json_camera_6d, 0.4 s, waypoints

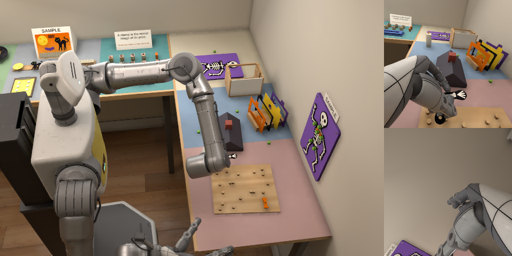R 56 294 993, 73 -53 43, 68 55 -49, 104, tips 9 -10 133, 25 112 135, 7 113 135, -11 113 131. L 137 113 1423, 65 35 68, 27 72 -63, 1, tips 18 -38 123, 19 -63 124, 7 -47 72, -11 -44 65. Base. Camera 1233, 0 -66 -75
{"right": {"position": [0.056, 0.294, 0.993], "rotation": [-0.021, -0.649, -0.760, 0.680, 0.549, -0.487], "gripper": 0.104, "thumb": [0.009, -0.010, 0.133], "index": [0.025, 0.112, 0.135], "middle": [0.007, 0.113, 0.135], "ring": [-0.011, 0.113, 0.131]}, "left": {"position": [0.137, 0.113, 1.423], "rotation": [0.711, -0.596, -0.373, 0.272, 0.723, -0.635], "gripper": 0.001, "thumb": [0.018, -0.038, 0.123], "index": [0.019, -0.063, 0.124], "middle": [0.007, -0.047, 0.072], "ring": [-0.011, -0.044, 0.065]}, "base": [0.000, 0.000, 0.000]}

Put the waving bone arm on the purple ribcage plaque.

{"right": {"position": [0.056, 0.294, 0.993], "rotation": [-0.021, -0.650, -0.760, 0.679, 0.548, -0.488], "gripper": 0.104, "thumb": [0.009, -0.010, 0.133], "index": [0.025, 0.112, 0.135], "middle": [0.007, 0.113, 0.135], "ring": [-0.011, 0.113, 0.131]}, "left": {"position": [0.142, 0.021, 1.466], "rotation": [0.714, -0.588, -0.381, 0.263, 0.729, -0.631], "gripper": 0.000, "thumb": [0.019, -0.044, 0.120], "index": [0.020, -0.057, 0.121], "middle": [0.007, -0.048, 0.070], "ring": [-0.011, -0.045, 0.062]}, "base": [0.000, 0.000, 0.000]}
